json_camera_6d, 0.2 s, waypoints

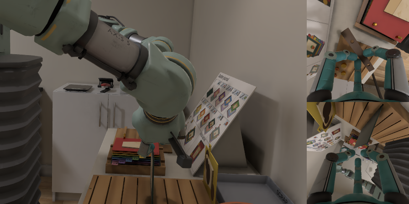R 3 78 689, -6 44 90, -100 -5 -4, 16, tips 0 -16 146, 14 8 146, -13 8 146. L 1 69 1098, -8 99 10, -56 3 -83, 14, tips 0 22 133, 5 -7 132, -12 -7 130. Base. Camera 1168, 6 -98 -18
{"right": {"position": [0.003, 0.078, 0.689], "rotation": [-0.031, 0.898, -0.440, -0.998, -0.054, -0.040], "gripper": 0.016, "thumb": [0.000, -0.016, 0.146], "index": [0.014, 0.008, 0.146], "middle": [-0.013, 0.008, 0.146]}, "left": {"position": [0.001, 0.069, 1.098], "rotation": [0.823, 0.125, -0.555, -0.562, 0.034, -0.826], "gripper": 0.014, "thumb": [0.000, 0.022, 0.133], "index": [0.005, -0.007, 0.132], "middle": [-0.012, -0.007, 0.130]}, "base": [0.000, 0.000, 0.000]}

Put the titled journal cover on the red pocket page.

{"right": {"position": [0.004, 0.078, 0.689], "rotation": [-0.031, 0.898, -0.440, -0.998, -0.054, -0.040], "gripper": 0.017, "thumb": [0.000, -0.017, 0.146], "index": [0.014, 0.008, 0.146], "middle": [-0.013, 0.008, 0.146]}, "left": {"position": [-0.013, 0.072, 1.077], "rotation": [0.916, 0.109, -0.387, -0.393, 0.039, -0.919], "gripper": 0.000, "thumb": [0.000, 0.018, 0.131], "index": [0.003, -0.002, 0.129], "middle": [-0.011, -0.007, 0.130]}, "base": [0.000, 0.000, 0.000]}
